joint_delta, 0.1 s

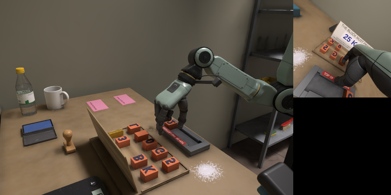R joints 7 1 119 18 -87 -26, 544 26 75, 0 0 -100, 92 40 0, 40, tips 19 15 149, 19 96 150, 8 53 89, -14 48 79. Torso joints 757. Camera 700 665 464, -10 -92 -39, -99 10 1

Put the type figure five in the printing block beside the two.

R420511487458520562501t500500500i500500500m500500500r500500500
